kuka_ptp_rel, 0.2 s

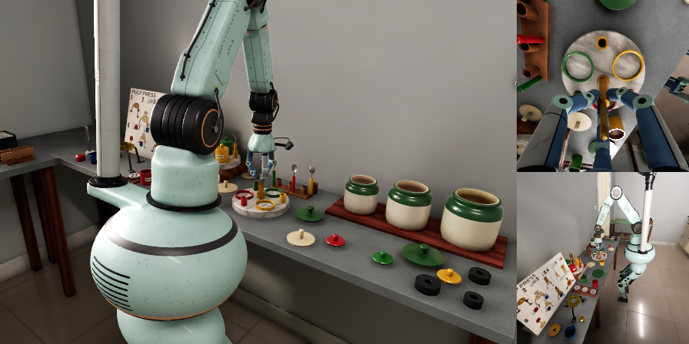R joints -11 26 124 -4 23 -152, 378 81 870, 0 0 -100, -97 23 0, 12, tips 0 -13 146, 13 7 147, -11 7 146. Torso joints 286. Base. Camera -565 -564 1322, 77 53 -36, 58 -82 2

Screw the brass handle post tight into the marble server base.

PTP_REL {A1 -0.03, A2 0.00, A3 0.02, A4 -0.12, A5 -0.05, A6 25.23}
GRIP(0.0)
